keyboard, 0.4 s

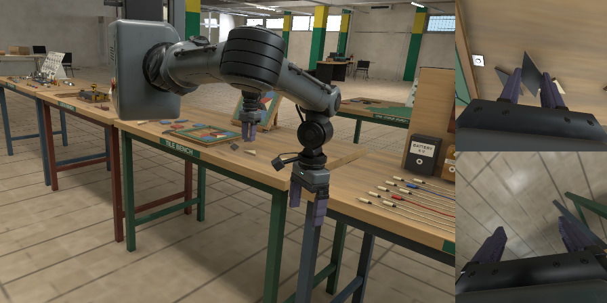R 218 405 810, 0 100 0, -36 0 93, 94. L 112 404 1519, 0 100 0, 68 0 -74, 36. Base. Camera 460, 1 30 95, 100 -5 0

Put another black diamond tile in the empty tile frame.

L> a70 w78 q16 x10
